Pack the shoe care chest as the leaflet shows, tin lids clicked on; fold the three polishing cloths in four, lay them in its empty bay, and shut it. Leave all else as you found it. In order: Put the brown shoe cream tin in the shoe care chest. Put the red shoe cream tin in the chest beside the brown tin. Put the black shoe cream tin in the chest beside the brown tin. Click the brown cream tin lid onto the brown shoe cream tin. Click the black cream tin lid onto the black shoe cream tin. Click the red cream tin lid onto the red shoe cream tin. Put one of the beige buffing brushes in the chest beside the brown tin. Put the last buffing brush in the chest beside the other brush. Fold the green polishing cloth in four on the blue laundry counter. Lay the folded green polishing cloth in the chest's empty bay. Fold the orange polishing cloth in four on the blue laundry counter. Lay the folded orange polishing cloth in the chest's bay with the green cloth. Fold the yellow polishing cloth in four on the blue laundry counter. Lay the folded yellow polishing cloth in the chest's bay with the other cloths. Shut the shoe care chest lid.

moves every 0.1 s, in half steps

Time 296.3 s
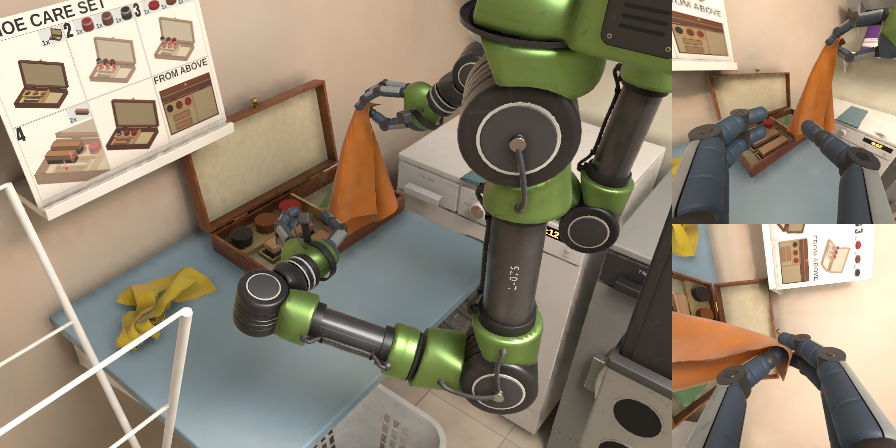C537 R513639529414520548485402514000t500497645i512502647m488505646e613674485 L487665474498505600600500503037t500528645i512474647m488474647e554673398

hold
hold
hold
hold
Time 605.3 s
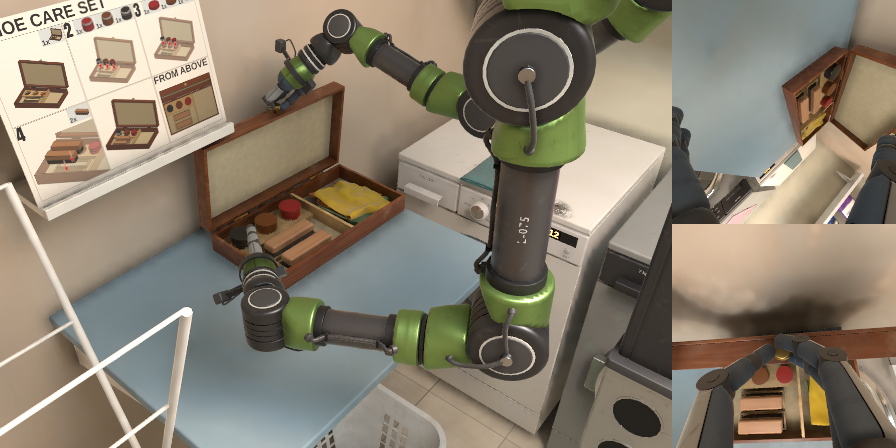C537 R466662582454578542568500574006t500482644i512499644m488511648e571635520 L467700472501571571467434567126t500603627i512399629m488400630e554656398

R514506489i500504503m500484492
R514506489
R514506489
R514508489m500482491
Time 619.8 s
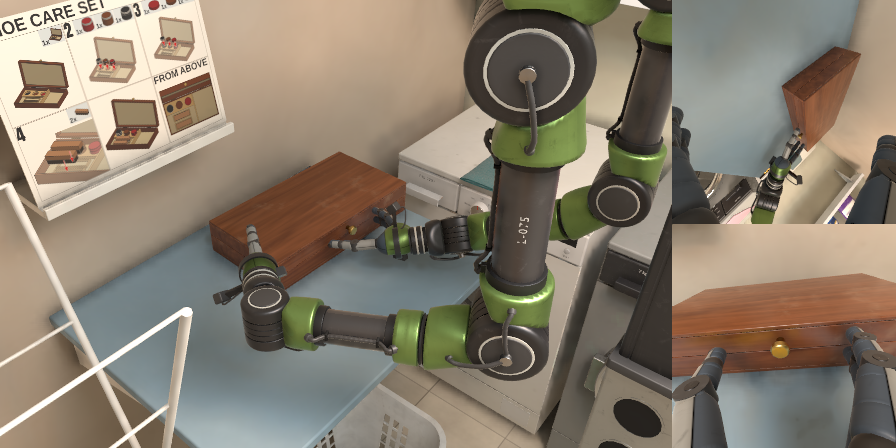C537 R510720541429524566568500574126t500425645i512574647m488574646e622656481 L467700472501571571467434567126t500603627i512399629m488400630e554656398

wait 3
R503496497
R507496494
R512494489
R519494483
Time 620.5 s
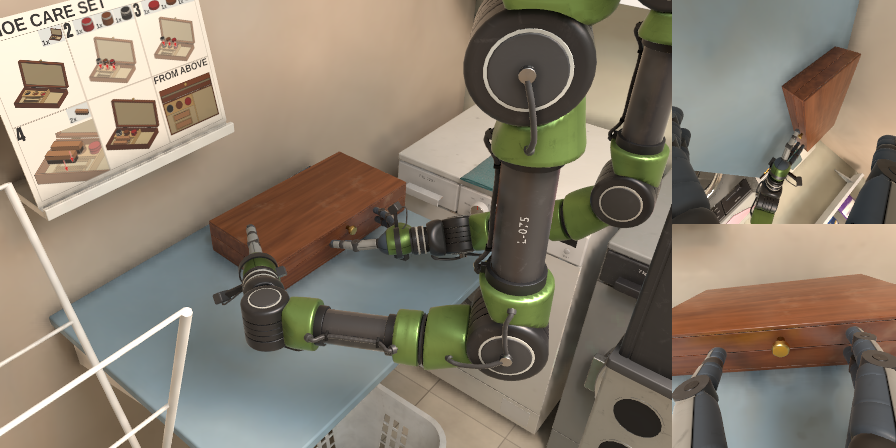C537 R510720540429524566568500574126t500425645i512574647m488574646e623656481 L467700472501571571467434567126t500603627i512399629m488400630e554656398

R525492477
R531488474
R534480469498500499500
R539470466495500495500
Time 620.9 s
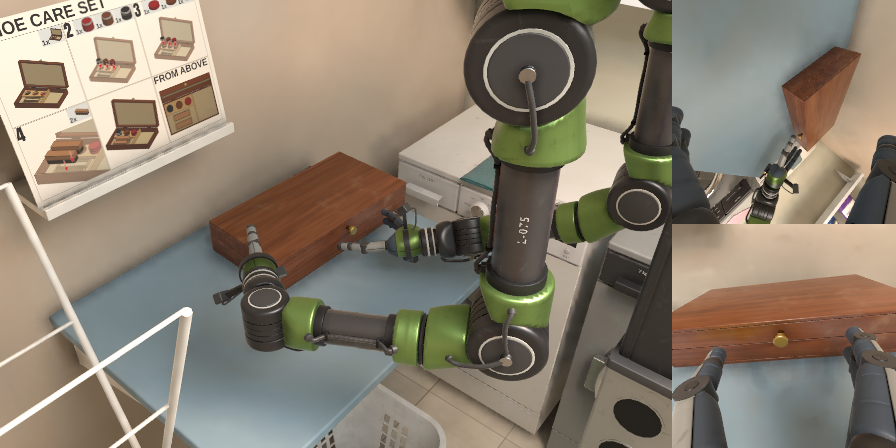C537 R515717535429525565568501574126t500425645i512574647m488574646e629656478 L467700472502571571467434567126t500603627i512399629m488400630e554656398

R545454463492500492500
R550438459489500488500
R552428459488500484500
R554426460488500484500
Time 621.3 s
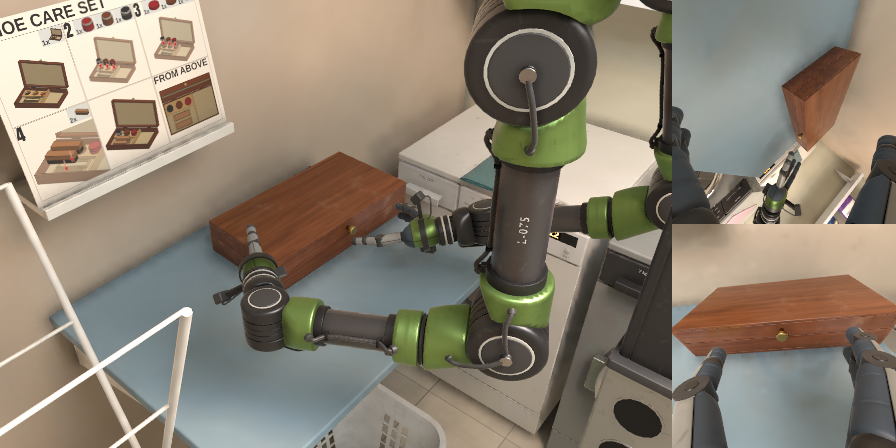C537 R523708529431535563568500574126t500425645i512574647m488574646e642653471 L467700472502571571467434567126t500603627i512399629m488400630e554656398

R552428461486500485500
R552430461486500485500
R544440467489500486500
R535456475491500490500
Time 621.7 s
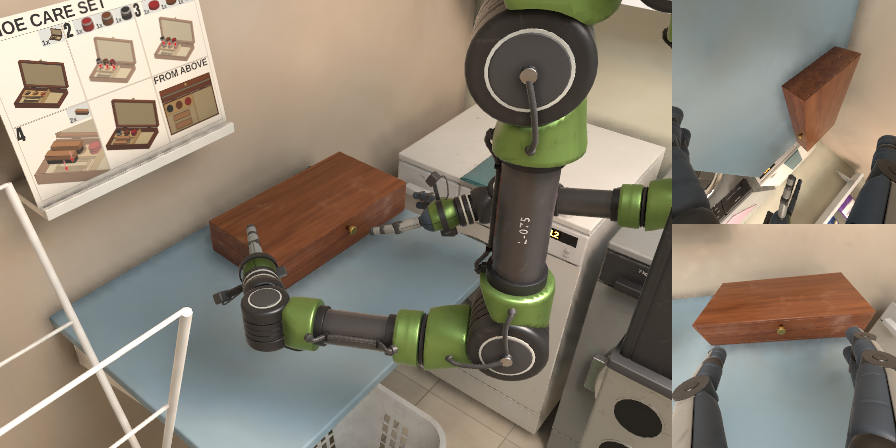C537 R532697523434545560567500574126t500425645i512574647m488574646e654648466 L467700472501571571467434567126t500603627i512399629m488400630e554656398

R521474485
hold
R503496497
R502498500
hold
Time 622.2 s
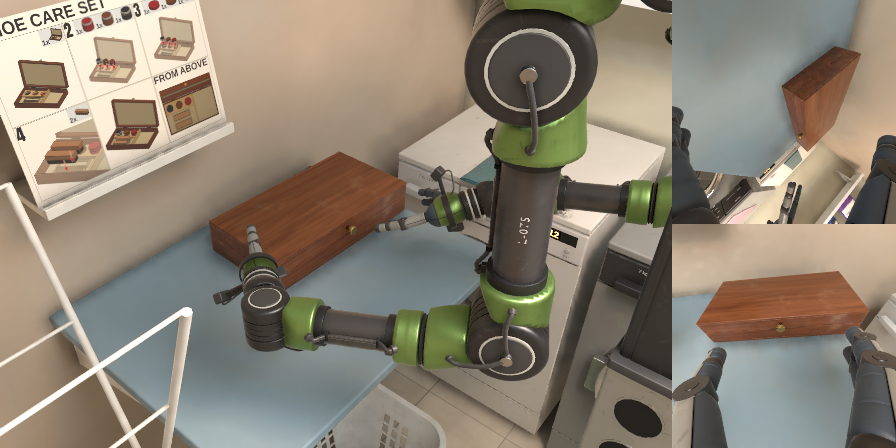C537 R533695521435547560567500574126t500425645i512574647m488574646e657646465 L467700472501571571467434567126t500603627i512399629m488400630e554656398

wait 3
R500500498
R498500499
hold
hold
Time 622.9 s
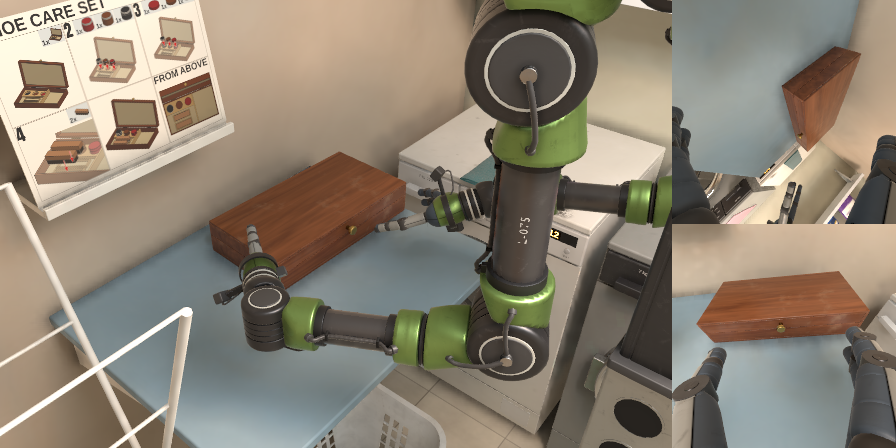C537 R533695521435547560567500574126t500425645i512574647m488574646e657646465 L467700472501571571467434567126t500603627i512399629m488400630e554656398

hold
hold
hold
hold
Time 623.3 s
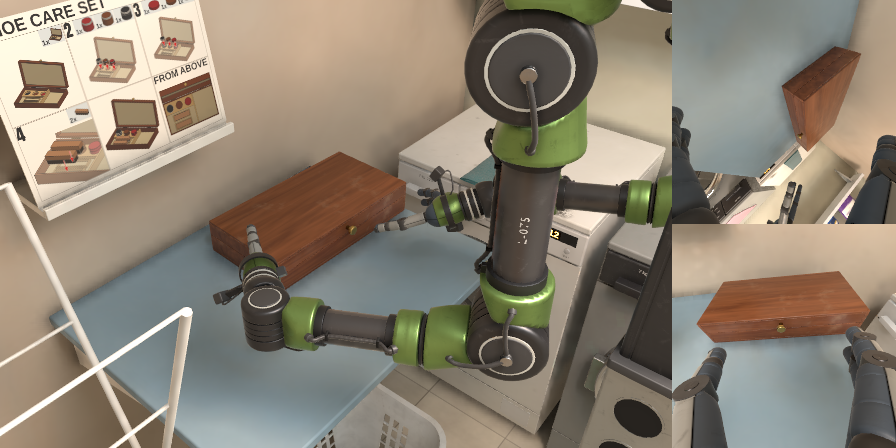C537 R533695521435547560567500574126t500425645i512574647m488574646e657646465 L467700472501571571467434567126t500603627i512399629m488400630e554656398

hold
hold
hold
hold
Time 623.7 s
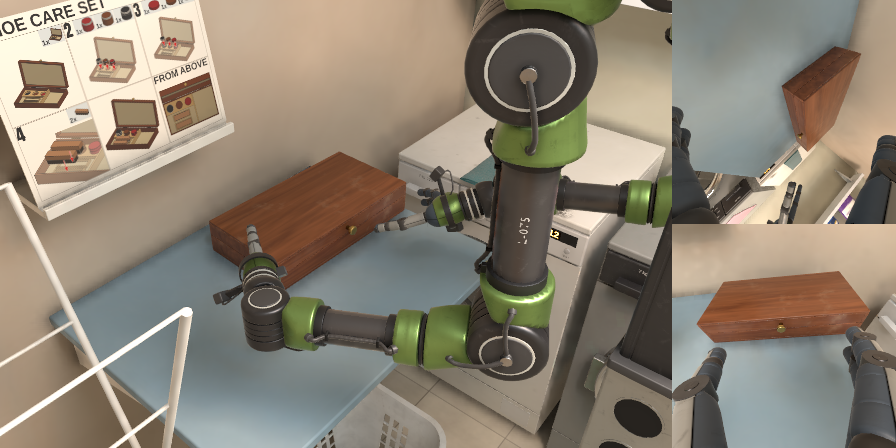C537 R533695521435547560567500574126t500425645i512574647m488574646e657646465 L467700472501571571467434567126t500603627i512399629m488400630e554656398

done
